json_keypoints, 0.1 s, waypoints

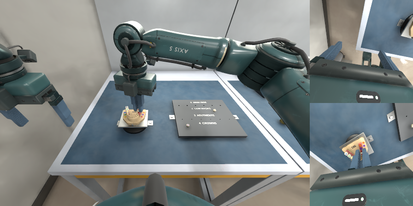R 409 56 81, -1 0 -100, -29 -96 0, 8. L 311 277 124, 0 0 -100, 0 -100 0, 110. Base. Head 0 40. Camera 114 0 347, 77 0 -64, 0 -100 0
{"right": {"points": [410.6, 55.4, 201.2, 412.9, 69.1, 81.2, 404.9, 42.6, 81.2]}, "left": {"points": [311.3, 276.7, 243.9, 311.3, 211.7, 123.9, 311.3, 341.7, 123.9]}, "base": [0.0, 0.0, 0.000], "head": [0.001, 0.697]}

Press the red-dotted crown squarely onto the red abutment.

{"right": {"points": [410.5, 55.0, 197.2, 411.8, 65.6, 77.3, 406.0, 46.1, 77.2]}, "left": {"points": [311.1, 276.9, 243.9, 311.2, 211.8, 123.9, 311.1, 341.8, 123.9]}, "base": [-0.1, 0.0, 0.000], "head": [0.005, 0.698]}
